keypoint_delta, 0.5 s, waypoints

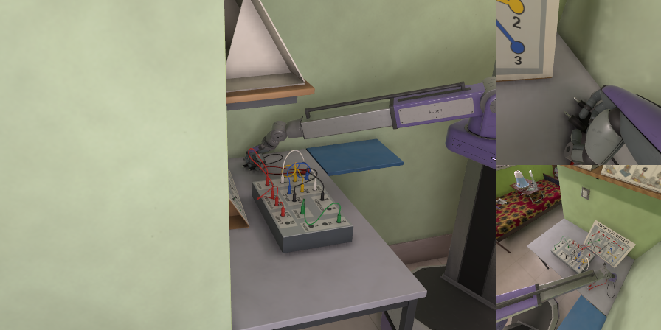R 22 1132 2095, -5 99 -10, -73 3 68, 6, tips 17 31 104, 18 67 104, 6 36 86, -8 31 79, -18 32 71. Base. Camera 1928, 0 47 88, 100 0 0

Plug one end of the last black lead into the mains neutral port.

R500502500497500502504500496t500504500i500497501m500500500r500500500l500500500
